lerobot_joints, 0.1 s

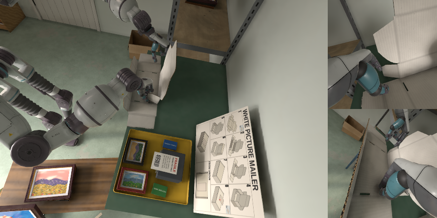R joints 70 29 -54 99 50 -68 -22, 749 -8 872, 25 -15 -96, 36 93 -5, 0, tips 15 40 153, 27 56 151, 10 57 75. L joints 69 57 -56 103 45 -47 59, 788 270 904, 14 -34 -93, -99 -10 -11, 35, tips 21 -21 153, 21 -99 155, 9 -54 93. Torso joints 480. Base. Camera 818 -557 1692, 4 51 -86, 98 13 12
{"right_j1.pos": 69.6, "right_j2.pos": 29.0, "right_j3.pos": -53.6, "right_j4.pos": 98.8, "right_j5.pos": 50.2, "right_j6.pos": -67.6, "right_j7.pos": -21.7, "right_grip.pos": 0, "right_thumb_x.pos": 14.8, "right_thumb_y.pos": 40.4, "right_thumb_z.pos": 153.3, "right_index_x.pos": 26.6, "right_index_y.pos": 55.6, "right_index_z.pos": 151.4, "right_middle_x.pos": 9.8, "right_middle_y.pos": 56.7, "right_middle_z.pos": 74.8, "left_j1.pos": 68.7, "left_j2.pos": 57.5, "left_j3.pos": -55.7, "left_j4.pos": 102.8, "left_j5.pos": 45.2, "left_j6.pos": -47.1, "left_j7.pos": 58.9, "left_grip.pos": 29, "left_thumb_x.pos": 21.5, "left_thumb_y.pos": -21.3, "left_thumb_z.pos": 152.9, "left_index_x.pos": 20.7, "left_index_y.pos": -99.2, "left_index_z.pos": 154.8, "left_middle_x.pos": 8.8, "left_middle_y.pos": -54.2, "left_middle_z.pos": 93.2, "t1.pos": 479.8, "forward.pos": 0.0, "left.pos": 0.0, "turn_left.pos": 0.0}

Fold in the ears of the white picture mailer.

{"right_j1.pos": 69.0, "right_j2.pos": 28.9, "right_j3.pos": -53.4, "right_j4.pos": 96.9, "right_j5.pos": 52.1, "right_j6.pos": -66.7, "right_j7.pos": -23.0, "right_grip.pos": 0, "right_thumb_x.pos": 22.4, "right_thumb_y.pos": 58.4, "right_thumb_z.pos": 148.7, "right_index_x.pos": 27.0, "right_index_y.pos": 52.1, "right_index_z.pos": 149.9, "right_middle_x.pos": 9.1, "right_middle_y.pos": 55.6, "right_middle_z.pos": 78.9, "left_j1.pos": 67.5, "left_j2.pos": 59.3, "left_j3.pos": -56.7, "left_j4.pos": 102.2, "left_j5.pos": 54.8, "left_j6.pos": -37.7, "left_j7.pos": 52.3, "left_grip.pos": 19, "left_thumb_x.pos": 21.5, "left_thumb_y.pos": -21.1, "left_thumb_z.pos": 152.9, "left_index_x.pos": 21.7, "left_index_y.pos": -94.2, "left_index_z.pos": 154.8, "left_middle_x.pos": 8.8, "left_middle_y.pos": -54.2, "left_middle_z.pos": 93.3, "t1.pos": 478.2, "forward.pos": 0.0, "left.pos": -0.1, "turn_left.pos": 0.0}
